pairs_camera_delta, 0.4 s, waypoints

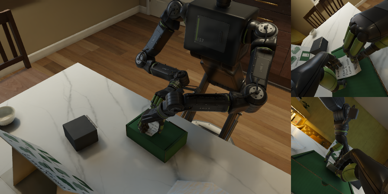R 65 81 1244, -40 92 3, -41 -15 -90, 0, tips 15 41 124, 21 55 124, 3 53 125, -12 49 120, -28 53 109. L 32 138 1206, 5 79 61, 89 25 -39, 41, tips 15 -18 124, 21 -75 125, 4 -74 125, -12 -75 122, -27 -77 109. Base. Camera 1713, 1 -77 -64

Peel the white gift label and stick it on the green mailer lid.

R: position x=+0 y=+0 z=+0 rotation rx=+0.0 ry=+0.1 rz=-0.1 grip=+26 thumb thumb_x=-1 thumb_y=-18 thumb_z=+0 index index_x=+0 index_y=+11 index_z=+1 middle middle_x=+0 middle_y=+13 middle_z=-1 ring ring_x=+0 ring_y=+15 ring_z=+1 little little_x=+0 little_y=+13 little_z=+0 | L: position x=+2 y=+7 z=+4 rotation rx=-0.2 ry=+0.6 rz=-0.9 grip=+5 thumb thumb_x=+1 thumb_y=+0 thumb_z=-1 index index_x=-1 index_y=-1 index_z=+1 middle middle_x=+0 middle_y=-9 middle_z=+3 ring ring_x=+0 ring_y=+0 ring_z=+0 little little_x=+0 little_y=+1 little_z=+0 | base forward=+0 left=+0 turn_left=+0.0
